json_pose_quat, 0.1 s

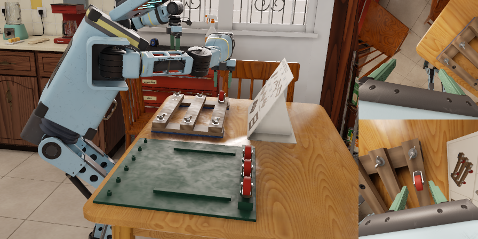R 601 31 900, 0 0 -100, 91 -41 0, 54. L 449 377 1020, 1 0 -100, 0 -100 0, 110. Base. Camera -22 -1631 1338, 23 92 -33, 97 -24 2
{"right": {"position": [0.601, 0.031, 0.900], "rotation": [0.002, 0.839, 0.545, 0.000], "gripper": 0.054}, "left": {"position": [0.449, 0.377, 1.020], "rotation": [0.001, -1.000, 0.000, -0.003], "gripper": 0.110}, "base": [0.000, 0.000, 0.000]}

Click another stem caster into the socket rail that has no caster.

{"right": {"position": [0.595, 0.003, 0.922], "rotation": [0.002, 0.839, 0.544, -0.001]}}
